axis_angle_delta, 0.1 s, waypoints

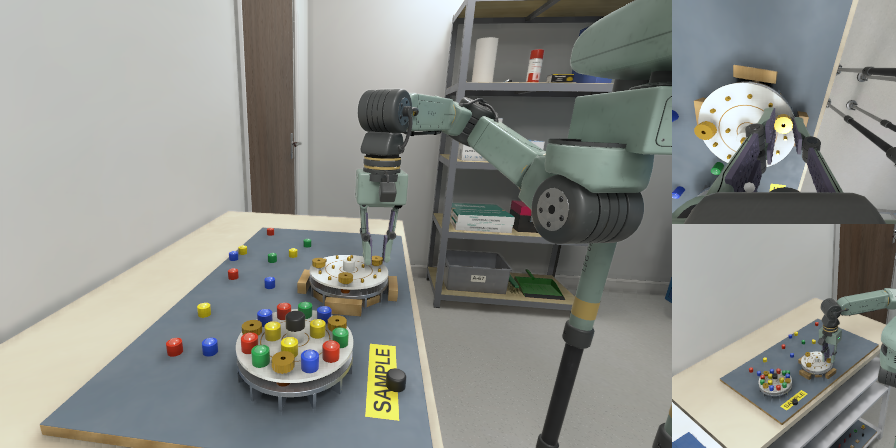R 548 -17 83, 0 0 -100, -99 -16 0, 22. Base. Camera 542 596 315, 13 -95 -28, -99 -14 2

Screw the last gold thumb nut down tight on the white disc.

position: 0.0 0.1 0.0; rotation: 0.01 0.00 -1.00 41.4; gripper: 0.0
base: 0.0 -0.1 0.0
